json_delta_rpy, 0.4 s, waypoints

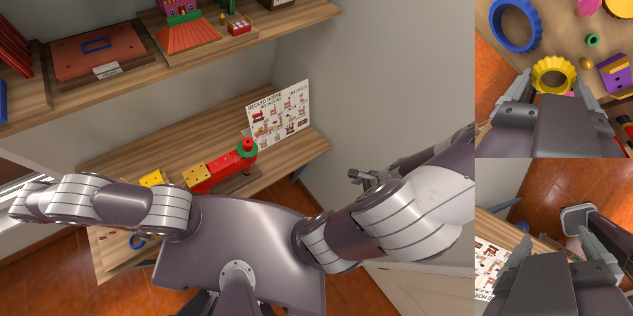R 256 -392 324, 0 -1 -100, -100 3 0, 94. L 36 407 59, 0 1 -100, 100 -8 0, 84. Base. Camera 3 12 976, 45 8 -89, 17 -99 0

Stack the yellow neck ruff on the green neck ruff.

{"right": {"position": {"x": -0.2, "y": -0.1, "z": 0.0}}, "left": {"position": {"x": 21.2, "y": -2.3, "z": 68.3}, "grip": 0.85}, "base": {"forward": -0.1, "left": -0.1, "turn_left": 0.0}}
